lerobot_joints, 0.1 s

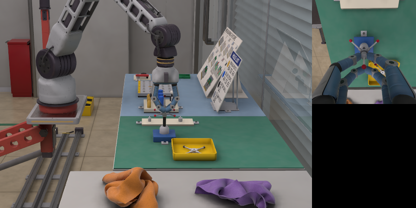R joints 42 30 94 0 56 -42, 720 -388 1001, 0 -1 -100, 100 1 0, 9, tips 18 -12 146, 18 13 147, -18 6 143, -18 -5 144. Torso joints 399. Camera 639 -2116 1534, 3 96 -29, 100 -3 1
{"j1.pos": 41.7, "j2.pos": 29.7, "j3.pos": 93.9, "j4.pos": -0.4, "j5.pos": 56.1, "j6.pos": -42.3, "grip.pos": 7, "thumb_x.pos": 18.3, "thumb_y.pos": -12.0, "thumb_z.pos": 146.5, "index_x.pos": 18.4, "index_y.pos": 13.0, "index_z.pos": 146.8, "middle_x.pos": -18.4, "middle_y.pos": 6.4, "middle_z.pos": 143.5, "ring_x.pos": -18.4, "ring_y.pos": -4.7, "ring_z.pos": 143.5, "t1.pos": 398.6}

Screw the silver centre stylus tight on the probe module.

{"j1.pos": 42.2, "j2.pos": 28.7, "j3.pos": 95.6, "j4.pos": -0.1, "j5.pos": 55.5, "j6.pos": -12.5, "grip.pos": 0, "thumb_x.pos": 18.5, "thumb_y.pos": 2.0, "thumb_z.pos": 140.4, "index_x.pos": 18.4, "index_y.pos": -8.7, "index_z.pos": 137.0, "middle_x.pos": -18.4, "middle_y.pos": -5.5, "middle_z.pos": 137.9, "ring_x.pos": -18.4, "ring_y.pos": 7.2, "ring_z.pos": 137.9, "t1.pos": 398.6}
